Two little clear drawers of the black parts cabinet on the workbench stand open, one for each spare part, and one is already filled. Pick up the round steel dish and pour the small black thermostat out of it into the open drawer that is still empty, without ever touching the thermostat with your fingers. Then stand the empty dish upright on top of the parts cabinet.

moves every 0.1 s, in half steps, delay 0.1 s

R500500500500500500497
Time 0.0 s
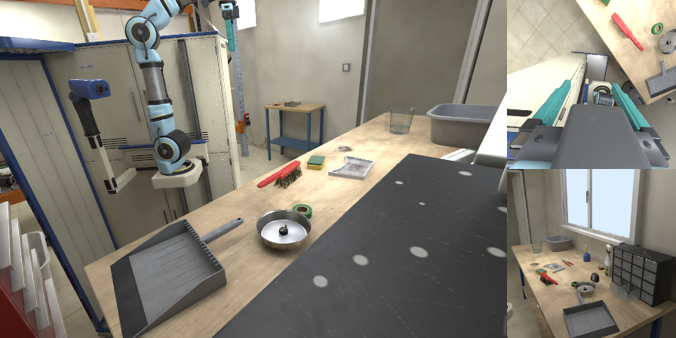C524 R482493514500600500499500400080e408474493

R509504490499504498500
R522514474495512495500
R539526456492522492500
R551536440488528491495
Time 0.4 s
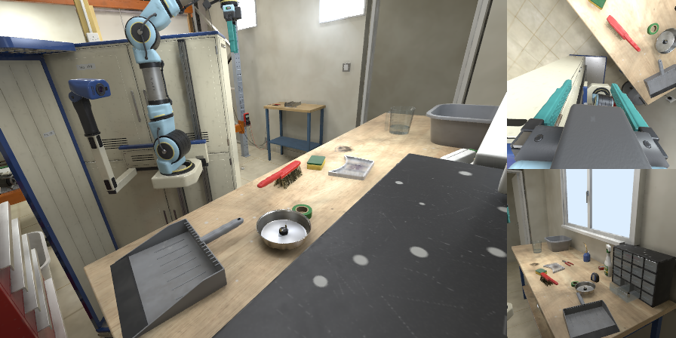C524 R486495511502600498493498400077e408474493

R557540433484532488500
R557540433485534486497
R552542434485534486500
R550542434484532488500
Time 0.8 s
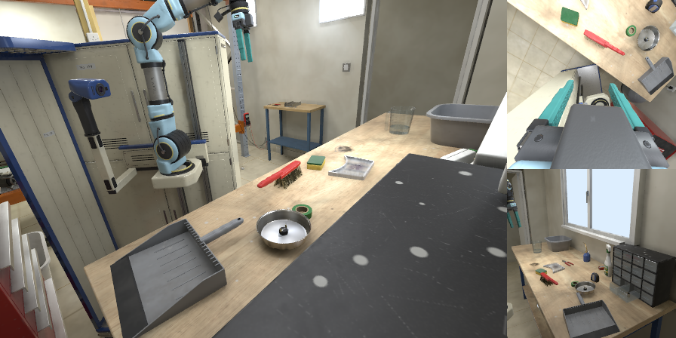C524 R498504497509599486469490406069e410474493

R548542435484532488500
R543544436485534486495
R542544436485534486500
R539544437485532486497
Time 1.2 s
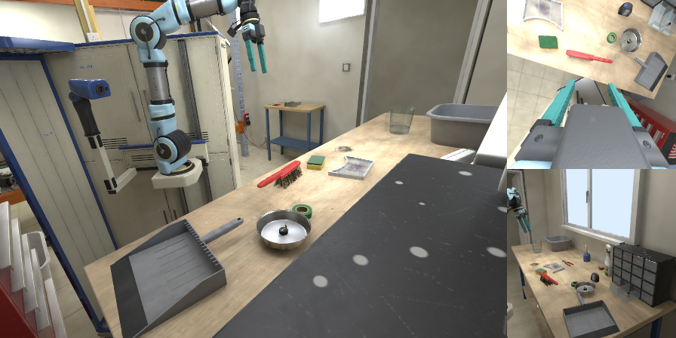C524 R507513485512596474448484416064e413474492

R535546438485532486500
R530546441485532486500
R530546441484532488500
R526546442484534488495
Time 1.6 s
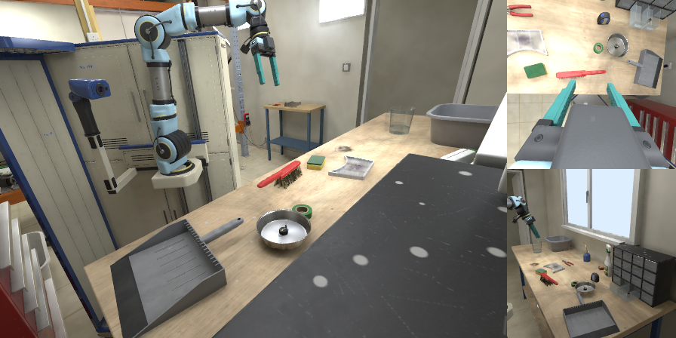C524 R516524470513591459425482436061e418474490

R523548444485534486500
R519548445485532486497
R517548444484532488500
R515550446484532488500
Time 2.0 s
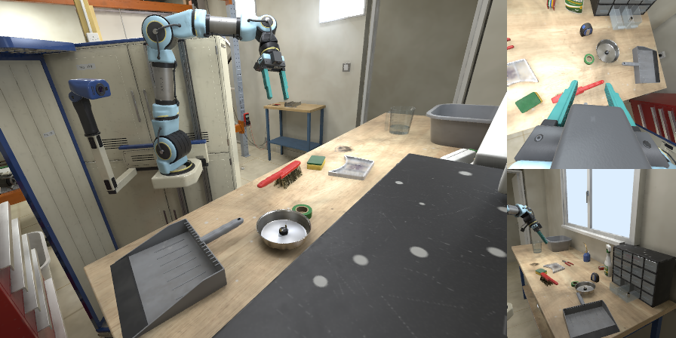C524 R521535458509584447410483459053e425475488

R512550447485532486500
R508550448485532486495
R505550450486532489500
R503552451486532489497
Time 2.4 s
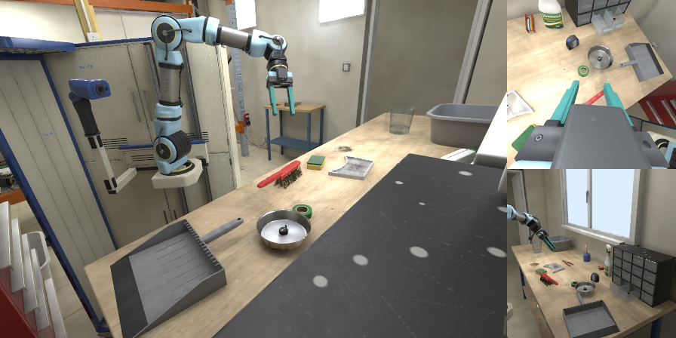C524 R524546447502577436402489484048e434476484

R499554452485534486500
R496554454485532486500
R494554455484532488500
R491556457484532488495
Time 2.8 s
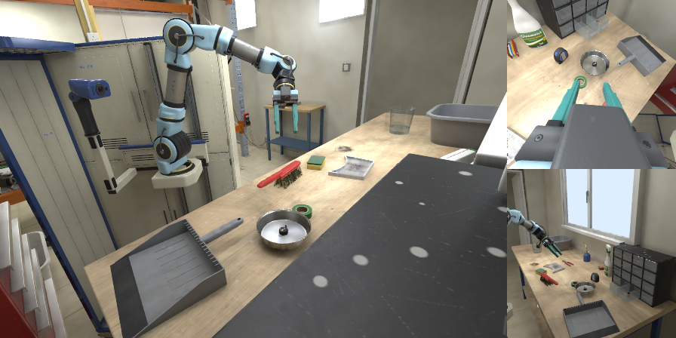C524 R524558436492570429400498509045e444479480

R489556457487534487500
R485556458487534487497
R481556459484532488500
R478558460484532488500
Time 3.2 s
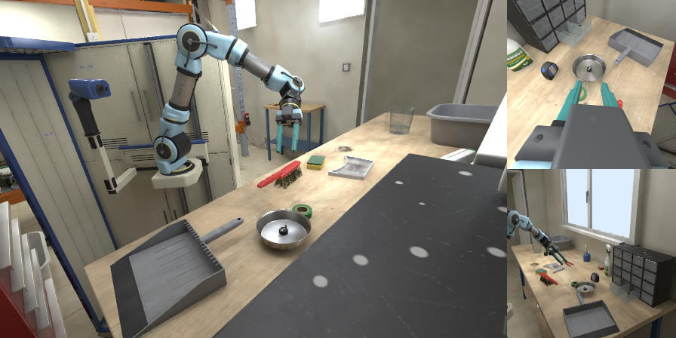C524 R521571427479564426406509534037e455484477

R478560462486532489500
R476560464486532489500
R471560465485532486500
R469562466485532486497
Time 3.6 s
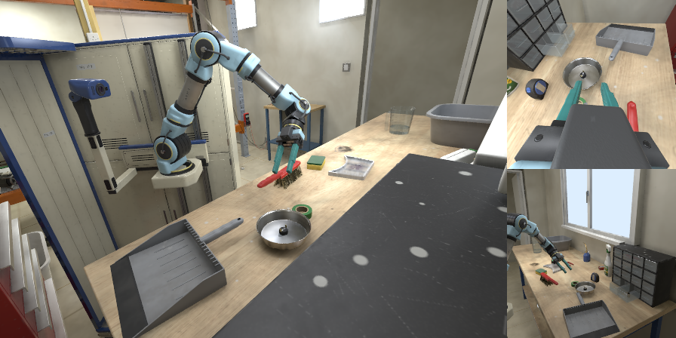C524 R517582419468558425417520552037e466490473

R470556470488530489500
R477542476490524491500
R485526486493514494500
hold
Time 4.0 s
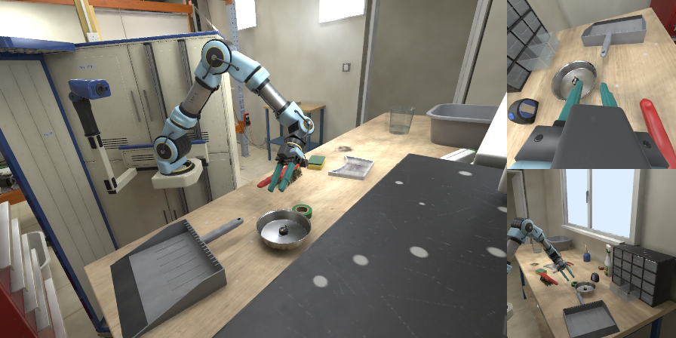C524 R511595412456554428433533566034e475497470

hold
R498498500
hold
hold
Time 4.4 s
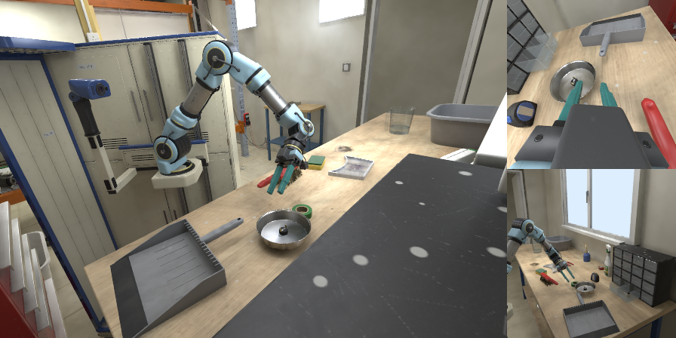C524 R510596412455554429434534567034e476498470

R498498500
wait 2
R497500497
R489510487e499504485
R480524473500502500500
R472536461
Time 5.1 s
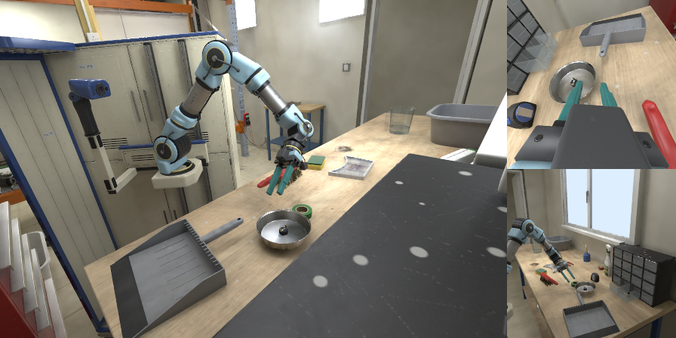C524 R510596411456554428433534567034e476498468

R468542454500502500500
R471542458
R477536468
R483530476
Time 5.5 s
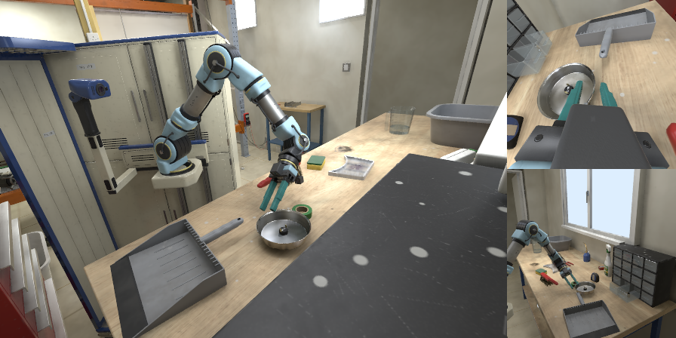C524 R503605402454554429435533568034e478501463

R486524480
R490514490
hold
hold
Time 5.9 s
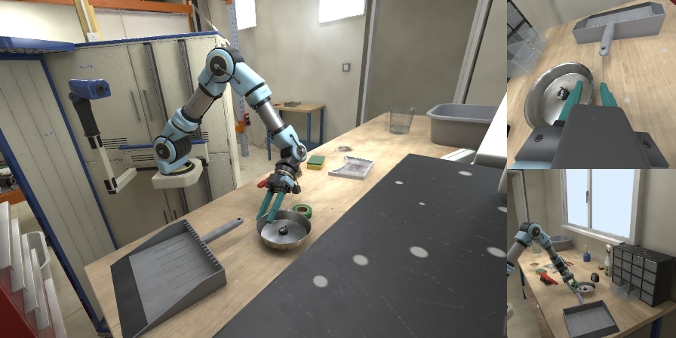C524 R500611398454554429435533568034e480504461

R500498500500500500466
hold
hold
hold
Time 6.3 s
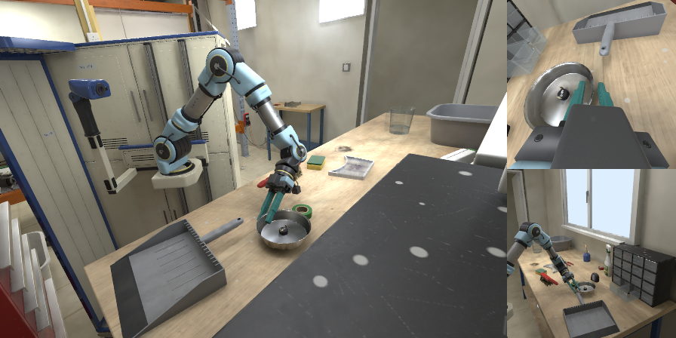C524 R500611398454554429435533568020e480504461

hold
hold
hold
hold
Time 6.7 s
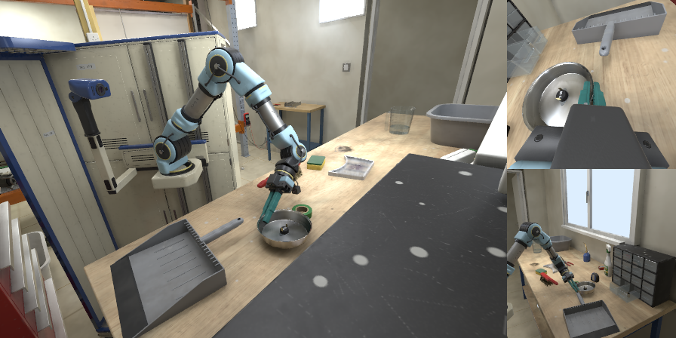C524 R500611398454554429435533568005e480504461

hold
hold
R501498502
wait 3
R500474500500498500500
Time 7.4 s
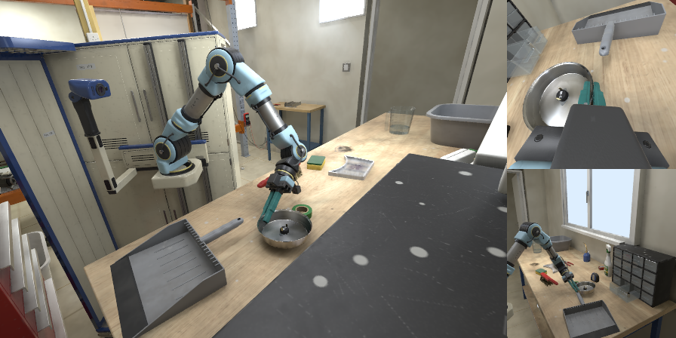C524 R501611398454554430435533568005e480504461

R499444498500496500500
R492414492500492500500
R486400480500488502500e431444513
R478404462501480506500
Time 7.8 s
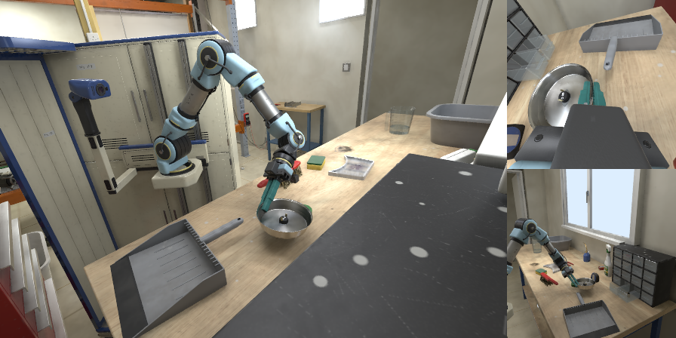C524 R500598397457554428431532565006e473497463

R470418444504472511500
R466438433505468513500
R466454426503468513500
R469462423505468515500
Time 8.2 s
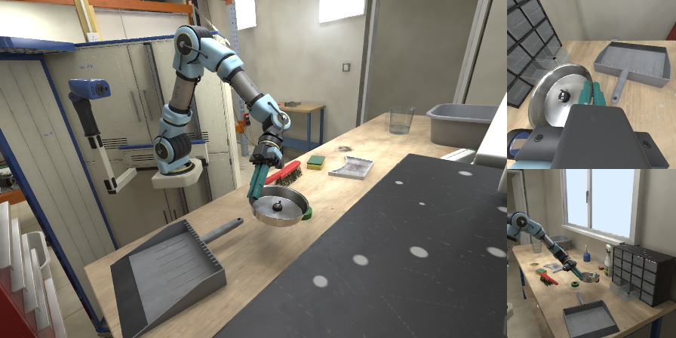C524 R494582384468554422417523550005e457487464

R471464421506468518500
R473466420506470520500
R480468419505472522500
R484470416506474526500
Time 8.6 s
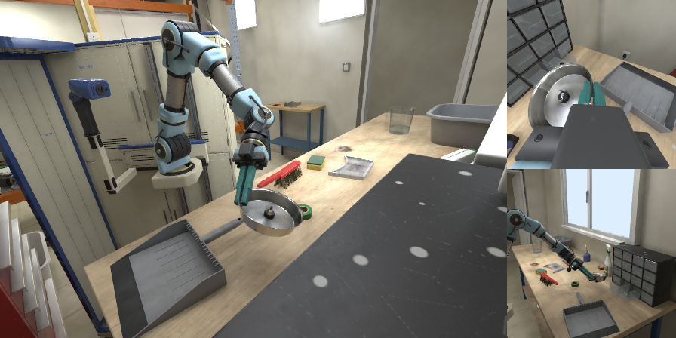C524 R489576367479554419405508530005e448484463

R487474415506476528500
R491478416506480528500
R495478417505482530500
R498482418505484532500
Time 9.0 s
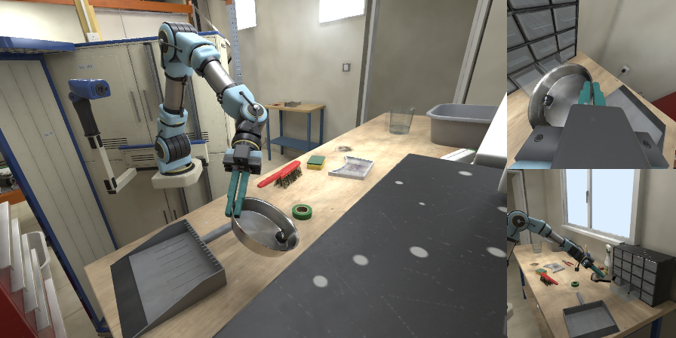C524 R487571348481555418402486513005e447485456

R501484422505484532500
R503488435504488526500e510524455
R503490451504490519500
R501494476502494511500
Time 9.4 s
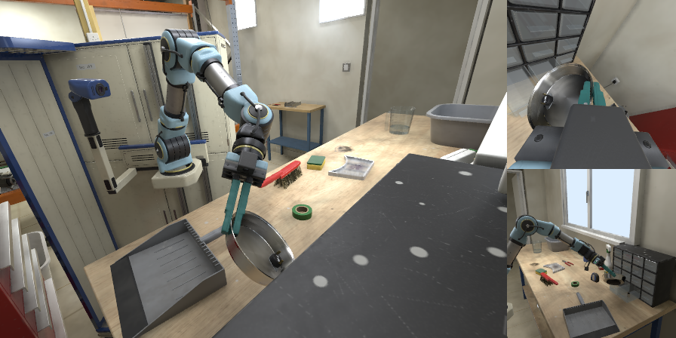C524 R487568332478554419406465502005e451491446

hold
hold
R498496501
hold
hold
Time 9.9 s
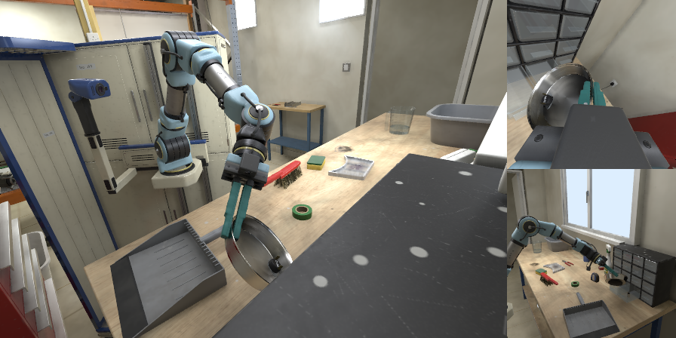C524 R487568330478553418408462500005e451492444

R511494498500502508500
R522490495500502518500
R534490494500502527500
R539488491501502533500
R545490490502502537500
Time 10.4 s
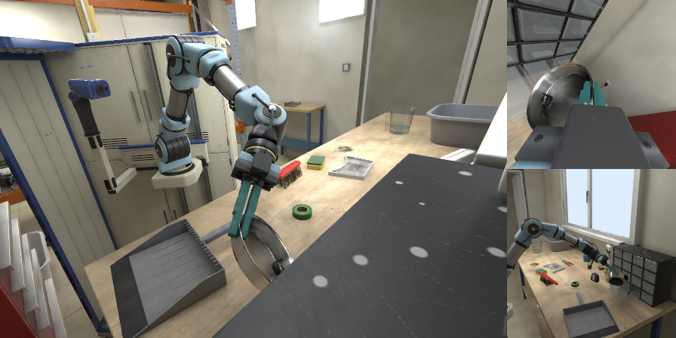C524 R491567329470550419413450501005e457496442

R545488490501502539500
R545488490501502539500
R547488492502502537500
R548486495500502537500
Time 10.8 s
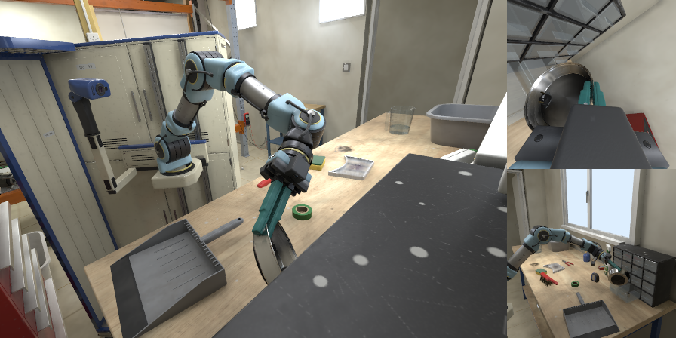C524 R501565327456541420431427501005e469508437

R544484498500502535500
R541484499500500535500
R539484501499500533500
R539490501499500533500
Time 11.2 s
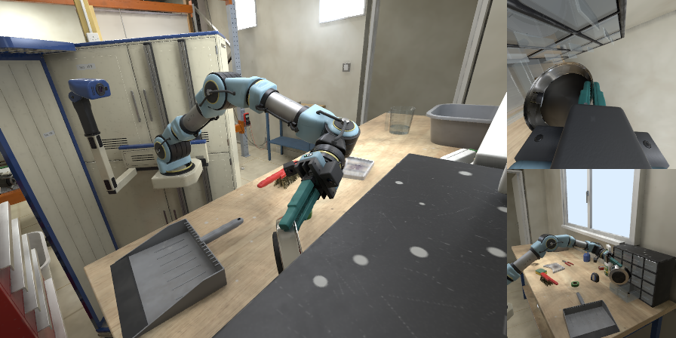C524 R511563326446528421453412501005e481522434

R537492500499500533500
R531494501500500527500
R522496503500500518500
R510494500498500510500
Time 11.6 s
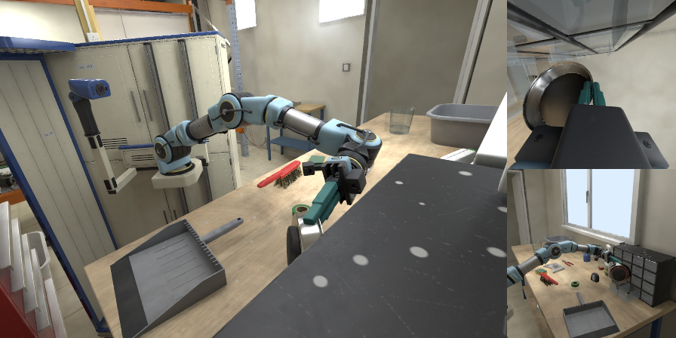C524 R519562326441515421474403501005e489536433

R504496501499498504500
hold
R498498501500500502500
hold
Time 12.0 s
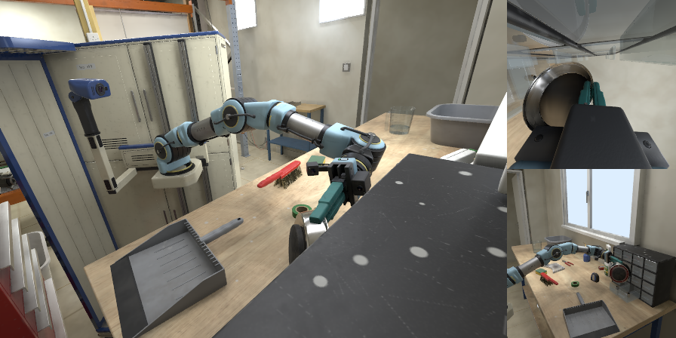C524 R521561326441512420479402501005e490538433

R498496501500500500500
R491488502500500492500
R485482503500500482500
R476472505500498473500
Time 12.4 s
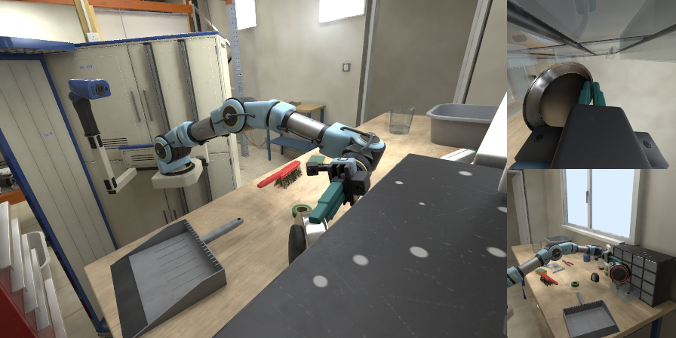C524 R521561326440512421478402501005e490537433

R474468506501498467500
R472464506500500463500e451428507
R472466506501500461500
R470464505500498463500
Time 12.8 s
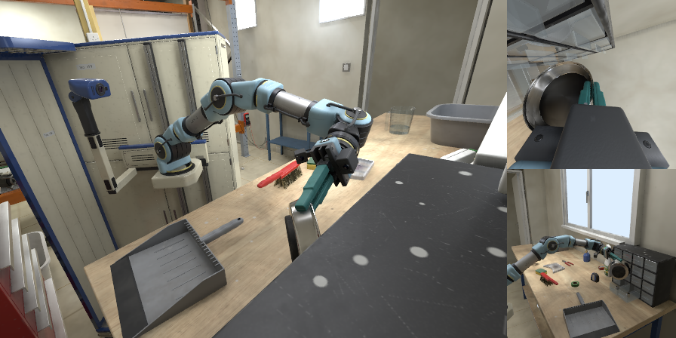C524 R516556327445525420458409501005e482523435

R472464506500498463500
R474464504501500461500
R475462500503500462500
R478462499502498464500
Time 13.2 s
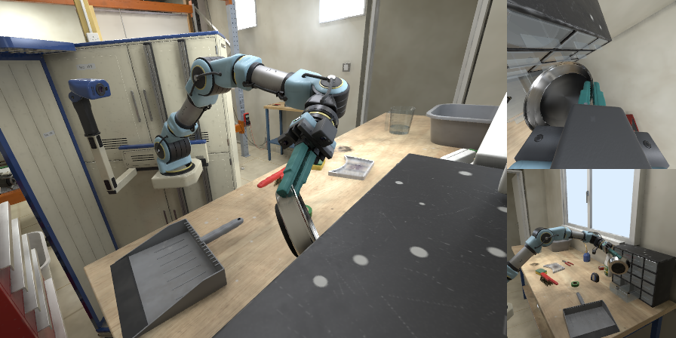C524 R510548327457542420431428500005e471509437

R478462499500498463500
R480460497500498463500
R481458496500500463500
R481456494501500461500
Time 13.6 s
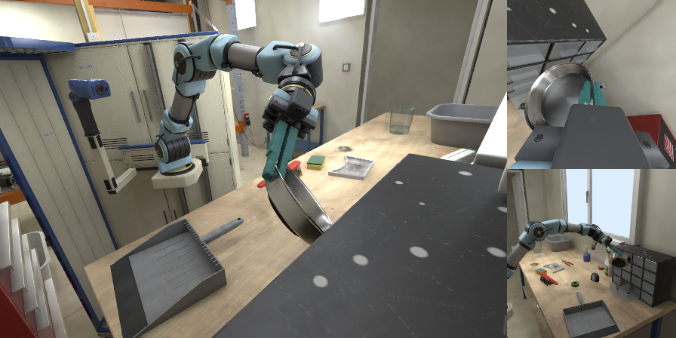C524 R506540327471553420414450498005e459499440

R483456494501498461500
R483456492501498461500
R488456491500498463500
R489458487500498463500
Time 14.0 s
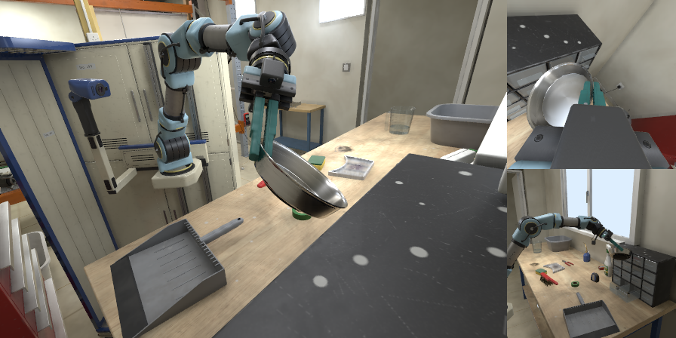C524 R502532325488560421403476497005e449492442

R496464481501498461500
R510476465501498461500
R526486451500498463500
R544500434500500463500e504540437
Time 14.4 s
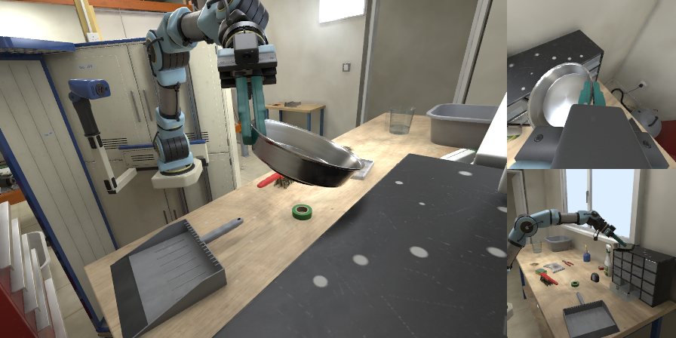C524 R502524320506562422400504496005e443491441

R559512423500500465500
R562520420499498469500
R560522426498498473500
R548524441499498477500
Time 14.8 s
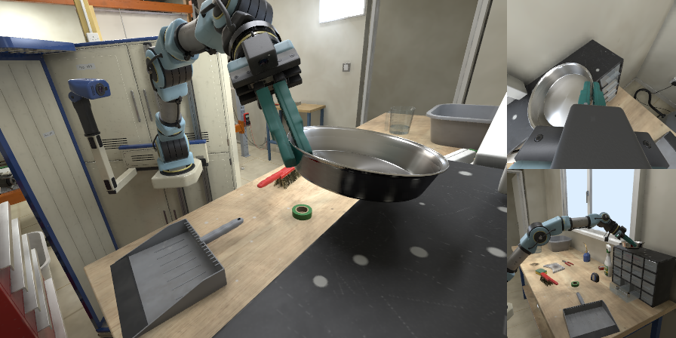C524 R514527304521559422404529496005e447503425

R536528459500498484500
R518528477498500491500
R510528492499500496500
R504514499
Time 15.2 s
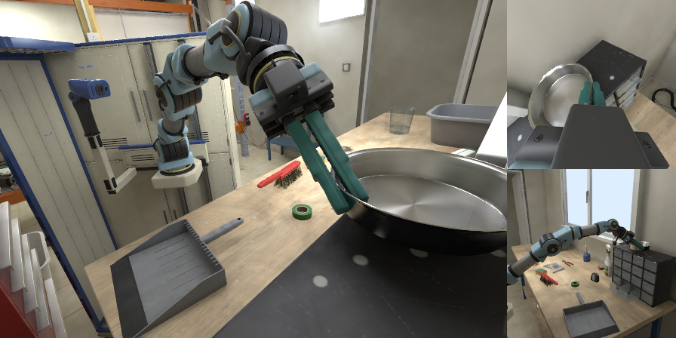C524 R522534294529557423408540495005e452515416

hold
R498498501500500498500
hold
hold
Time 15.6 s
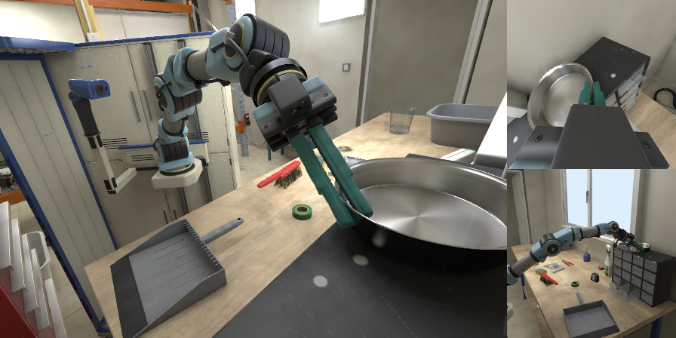C524 R522536294529556423409541495005e452515416

R500498502500500500522
hold
hold
hold
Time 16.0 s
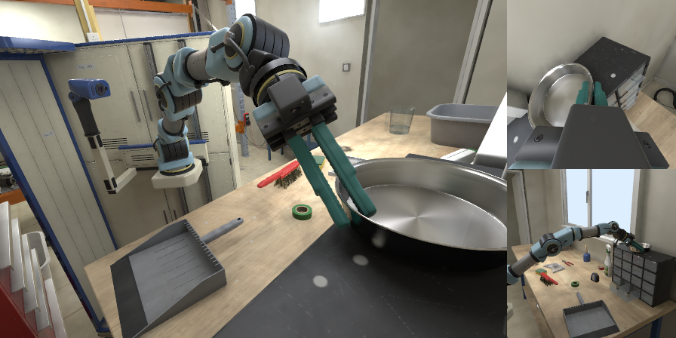C524 R522536294529556423409541495016e452515416

hold
hold
R497496503
R492480517
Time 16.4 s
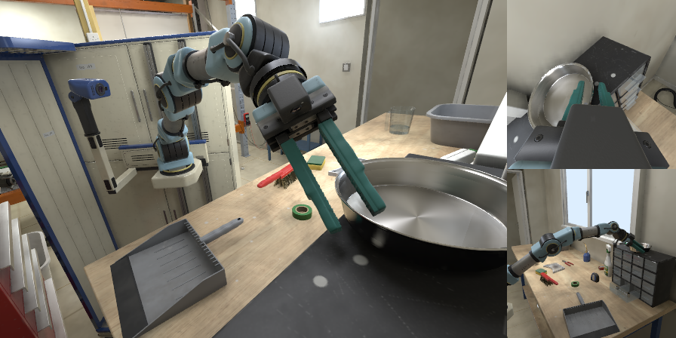C524 R522536294529556423409541495027e452515416

R486460536498500500505
R478446561
R471444582500500500540
R466450595502500500540
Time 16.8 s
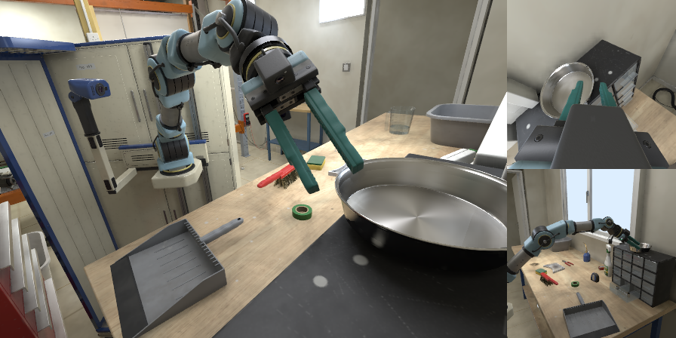C524 R519529301529555422409541495032e448505423

R463460596502500500539
R469472581
R478480561
R488490532
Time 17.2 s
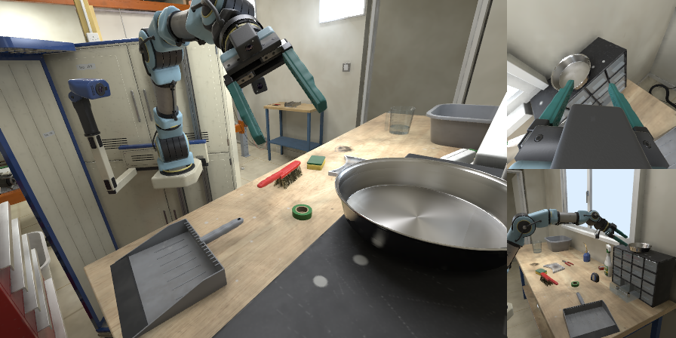C524 R512520322530556422409541495072e438489441

R495494511
hold
hold
hold
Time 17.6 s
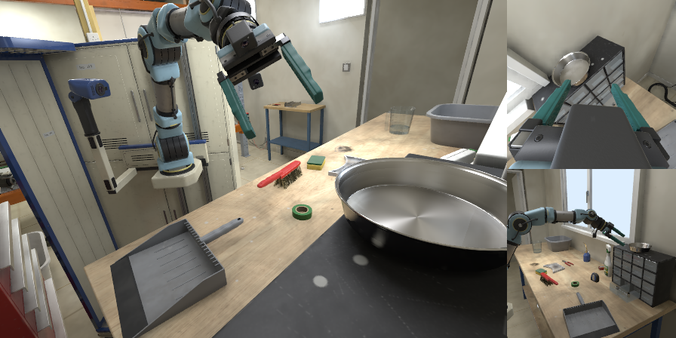C524 R511519325529556423409541495080e437486445

hold
hold
hold
hold
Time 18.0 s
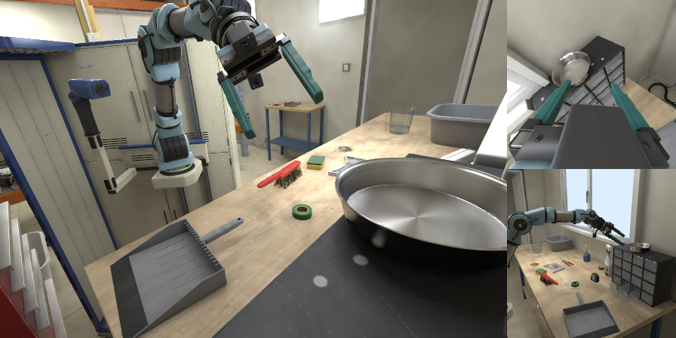C524 R511519325529556423409541495080e437486445

hold
hold
hold
hold
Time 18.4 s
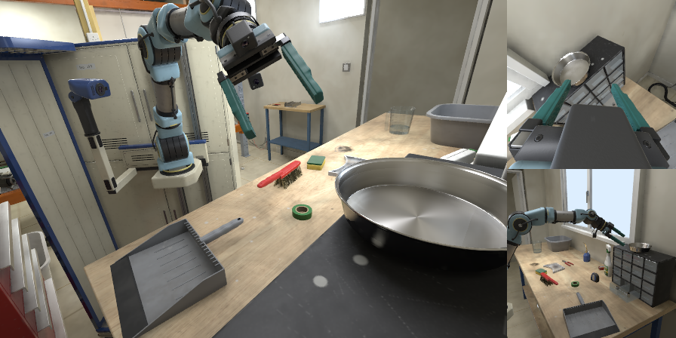C524 R511519325529556423409541495080e437486445

done
